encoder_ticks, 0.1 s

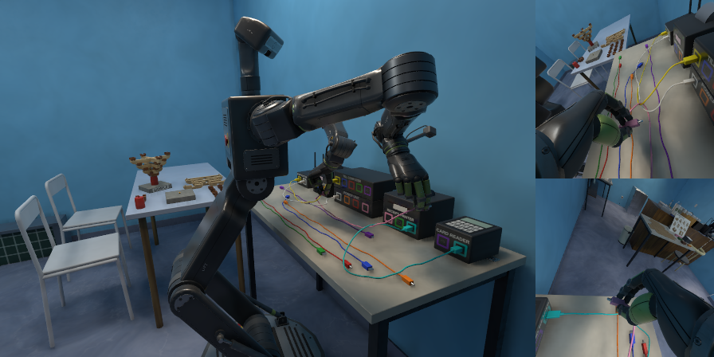R joints 113 53 -126 122 -101 107 -4, 382 -352 187, 15 -10 -98, -31 -95 5, 6, tips 15 37 124, 24 57 126, 6 58 125, -11 42 56, -22 42 51. L joints 93 -1 -111 104 -72 103 49, 292 43 126, 15 13 -98, 52 -85 -3, 5, tips 13 -37 124, 24 -57 126, 6 -57 125, -10 -42 56, -22 -42 51. Torso joints 431. Base. Camera -142 -939 444, 21 95 -24, 97 -23 -5
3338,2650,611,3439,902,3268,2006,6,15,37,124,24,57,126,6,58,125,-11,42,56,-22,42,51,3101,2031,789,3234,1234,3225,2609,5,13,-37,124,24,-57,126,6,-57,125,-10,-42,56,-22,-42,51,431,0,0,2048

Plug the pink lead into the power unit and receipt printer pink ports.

3352,2669,597,3472,839,3245,1928,0,18,61,113,21,44,121,5,46,120,-11,42,56,-22,42,51,2993,1996,813,3174,1129,3294,2564,0,18,-60,113,21,-42,119,5,-47,119,-11,-42,56,-22,-42,51,432,0,0,2048
